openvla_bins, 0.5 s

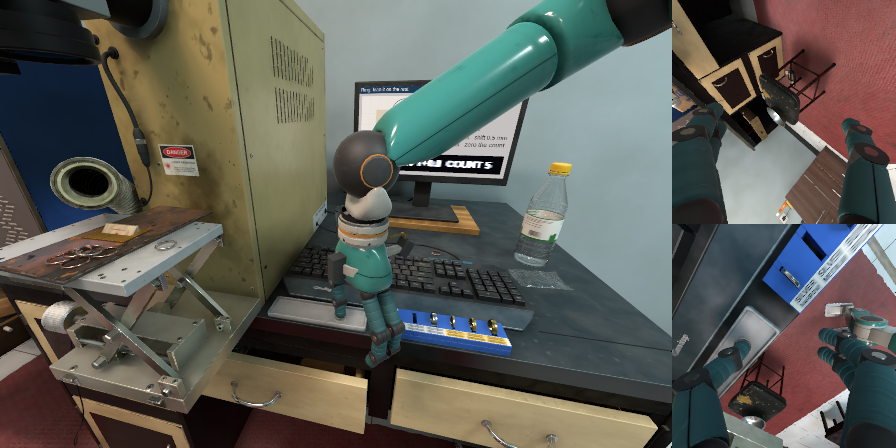R 32 151 373, 0 92 40, 52 34 -78, 76, tips 0 -47 145, 12 46 146, -12 46 147. L -258 517 -91, -40 24 88, -26 89 -37, 126, tips 0 75 145, 12 -74 147, -12 -74 147. Base. Head -34 23. Camera 1054, 0 -92 -39

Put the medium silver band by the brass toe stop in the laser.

125 119 125 128 128 128 154 128 128 128 128 128 128 128 128 128 128 128 128 128 128 128 255 128 128 128 128 128 128 128 128 128 128 128 128 128 128
